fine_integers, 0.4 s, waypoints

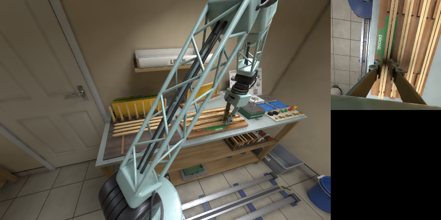R -648 -340 70, 0 0 -100, -2 -100 0, 21. Base. Head -106 37. Camera -44 126 629, -22 -77 -60, -96 27 0
-64750,-33993,6971,31412,-356,-43,2104,0,0,0,-18456,6472

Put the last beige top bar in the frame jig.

-64750,-33993,5571,31378,-234,-120,1036,-14,6,0,-18448,6473
